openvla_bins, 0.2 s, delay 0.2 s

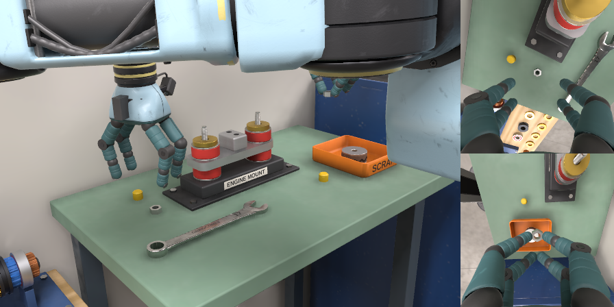R 192 -123 865, 4 94 34, -60 -25 76, 14, tips 19 -15 131, 19 15 131, -19 7 130, -19 -8 130. L -128 25 720, 4 94 35, 90 12 -42, 66, tips 18 42 130, 19 -41 131, -19 -41 131, -19 41 131. Base. Camera 346, -4 -94 -35

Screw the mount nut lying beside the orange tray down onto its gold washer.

128 128 128 128 128 128 0 128 128 128 128 128 128 128 128 128 128 128 128 128 132 129 129 130 128 152 128 128 128 128 128 128 128 128 128 128 128 128 128 128 128
